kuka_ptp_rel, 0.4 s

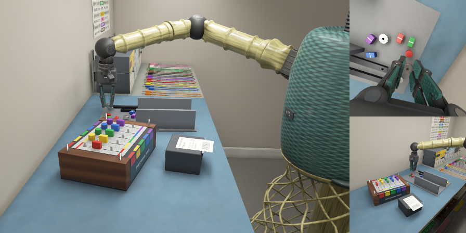R joints 108 46 65 84 -76 -80 -59, 856 -338 68, 1 1 -100, 100 4 1, 20. Torso joints 573. Base. Camera 708 902 511, -11 -92 -38, -99 10 4

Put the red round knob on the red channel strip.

PTP_REL {A1 -0.31, A2 -5.91, A3 0.29, A4 0.58, A5 1.14, A6 1.27, A7 6.03}
GRIP(0.1)
